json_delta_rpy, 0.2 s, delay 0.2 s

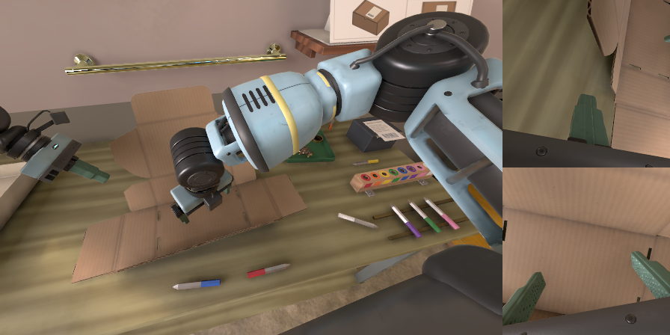R 499 10 44, 27 7 -96, 42 -91 6, 110. L 630 252 81, -8 -57 -82, -99 -5 14, 0. Base. Head -17 46. Camera 226 -23 431, 66 -20 -72, -29 -96 0

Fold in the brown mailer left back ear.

{"right": {"position": {"x": 5.4, "y": -12.1, "z": -2.0}, "rotation": {"roll": -2.7, "pitch": 3.0, "yaw": 15.9}, "grip": 0.97}, "left": {"position": {"x": 0.2, "y": -0.7, "z": -2.3}}}
